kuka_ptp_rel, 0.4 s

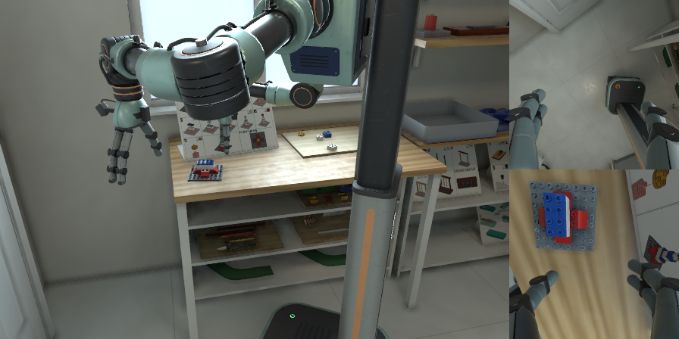R joints 14 9 80 10 -93 60, 495 -302 97, 1 1 -100, 48 -88 0, 96, tips 0 -59 146, 12 54 146, -12 54 146. L joints -8 79 126 77 -90 125, 368 395 336, 0 0 -100, 0 -100 0, 126, tips 0 75 145, 12 -74 147, -12 -74 147. Torso joints 853. Base. Camera -182 1078 717, 34 -84 -43, -93 -37 -1

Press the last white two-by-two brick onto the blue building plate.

R: PTP_REL {A1 -10.33, A2 14.83, A3 7.33, A4 16.82, A5 3.59, A6 -6.41}
R: GRIP(71.3)
R: SET_thumb({thumb_x 0.0, thumb_y 10.0, thumb_z -0.2})
R: SET_index({index_x 0.0, index_y -8.2, index_z -0.3})
R: SET_middle({middle_x 0.0, middle_y -8.2, middle_z -0.4})
L: PTP_REL {A1 0.03, A2 -0.04, A3 0.06, A4 -0.02, A5 -0.07, A6 0.05}
